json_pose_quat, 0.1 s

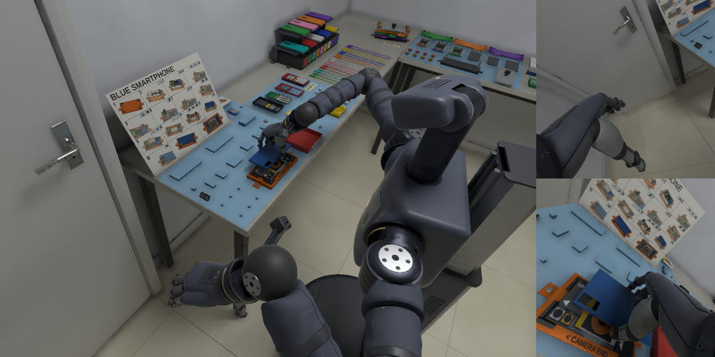R 490 -234 54, 0 0 -100, 98 -18 0, 50, tips 15 3 124, 15 92 126, 6 45 63, -10 43 56, -22 41 51. L 364 405 219, 0 0 -100, -100 0 0, 96, tips 15 12 123, 21 -106 124, 4 -106 125, -13 -107 122, -28 -104 102. Base. Camera 203 635 800, 23 -68 -69, -93 -37 7
{"right": {"position": [0.490, -0.234, 0.054], "rotation": [0.002, 0.769, 0.639, 0.001], "gripper": 0.050, "thumb": [0.015, 0.003, 0.124], "index": [0.015, 0.092, 0.126], "middle": [0.006, 0.045, 0.063], "ring": [-0.010, 0.043, 0.056], "little": [-0.022, 0.041, 0.051]}, "left": {"position": [0.364, 0.405, 0.219], "rotation": [0.000, 0.707, -0.707, 0.000], "gripper": 0.096, "thumb": [0.015, 0.012, 0.123], "index": [0.021, -0.106, 0.124], "middle": [0.004, -0.106, 0.125], "ring": [-0.013, -0.107, 0.122], "little": [-0.028, -0.104, 0.102]}, "base": [0.000, 0.000, 0.000]}

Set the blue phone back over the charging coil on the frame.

{"right": {"position": [0.472, -0.214, 0.050], "rotation": [-0.002, 0.769, 0.640, -0.001], "gripper": 0.035, "thumb": [0.015, 0.016, 0.125], "index": [0.015, 0.080, 0.126], "middle": [0.006, 0.045, 0.062], "ring": [-0.011, 0.043, 0.056], "little": [-0.021, 0.041, 0.051]}, "left": {"position": [0.365, 0.405, 0.219]}}
